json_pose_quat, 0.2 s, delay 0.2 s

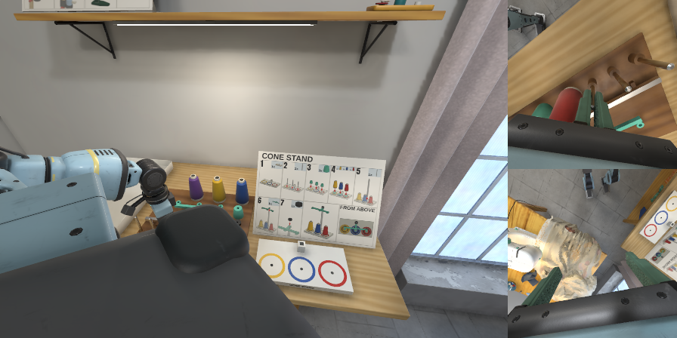R 402 -159 498, 0 0 -100, 0 100 0, 110. L 159 629 82, -1 1 -100, 1 100 1, 7. Base. Head 53 34. Camera 99 70 636, 50 66 -56, 80 -61 0
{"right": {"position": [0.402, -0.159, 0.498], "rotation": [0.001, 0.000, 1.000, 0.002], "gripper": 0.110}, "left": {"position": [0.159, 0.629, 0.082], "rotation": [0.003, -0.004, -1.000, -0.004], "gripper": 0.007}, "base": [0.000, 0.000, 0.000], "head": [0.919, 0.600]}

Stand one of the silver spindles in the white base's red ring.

{"left": {"position": [0.159, 0.629, 0.109], "gripper": 0.000}}
